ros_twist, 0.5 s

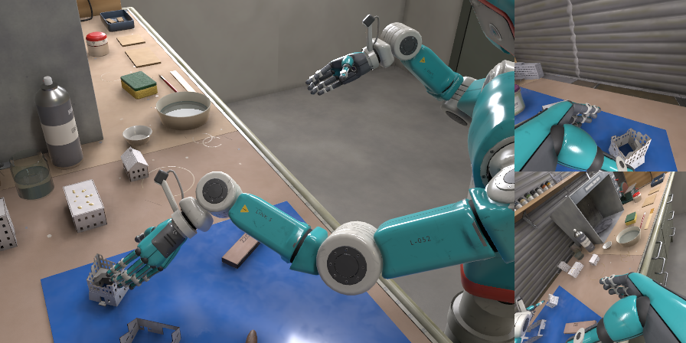R 348 -175 1105, 31 94 -17, 83 -35 -43, 63, tips 10 -8 81, 14 69 82, 3 70 83, -8 70 80, -19 69 68. L 544 229 980, 79 1 -62, 2 -100 0, 63, tips 10 8 81, 14 -69 82, 3 -70 83, -8 -70 80, -19 -69 68. Camera 193 687 1515, 26 -78 -58, -95 -32 0

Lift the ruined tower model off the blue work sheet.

right_twist: {linear: {x: 0.000, y: -0.001, z: 0.000}, angular: {x: 0.00, y: 0.00, z: 0.00}}
right_gripper: {position: 0.063}
right_thumb: {thumb_x: 0.000, thumb_y: 0.000, thumb_z: 0.000}
right_index: {index_x: 0.000, index_y: 0.000, index_z: 0.000}
right_middle: {middle_x: 0.000, middle_y: 0.000, middle_z: 0.000}
right_ring: {ring_x: 0.000, ring_y: 0.000, ring_z: 0.000}
right_little: {little_x: 0.000, little_y: 0.000, little_z: 0.000}
left_twist: {linear: {x: 0.009, y: 0.005, z: 0.000}, angular: {x: 0.00, y: 0.00, z: 0.01}}
left_gripper: {position: 0.063}
left_thumb: {thumb_x: 0.000, thumb_y: 0.000, thumb_z: 0.000}
left_index: {index_x: 0.000, index_y: 0.000, index_z: 0.000}
left_middle: {middle_x: 0.000, middle_y: 0.000, middle_z: 0.000}
left_ring: {ring_x: 0.000, ring_y: 0.000, ring_z: 0.000}
left_little: {little_x: 0.000, little_y: 0.000, little_z: 0.000}
